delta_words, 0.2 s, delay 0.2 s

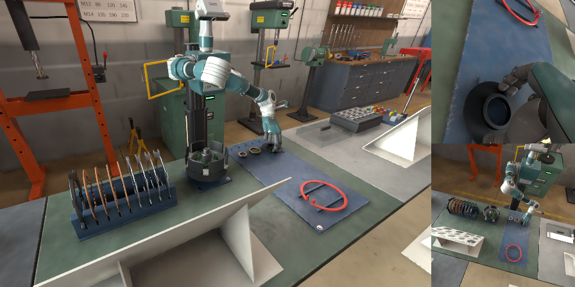R 280 499 880, 0 100 0, 17 -1 -99, 66, tips 15 6 125, 24 87 125, 6 87 125, -10 40 66, -21 39 60. Base. Camera 524, 1 49 87, 100 -2 0

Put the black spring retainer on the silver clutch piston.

R left 1 down 2 tipaway 0 close 21t500504500i500492500m500493500r500500500l500500500 B500500500
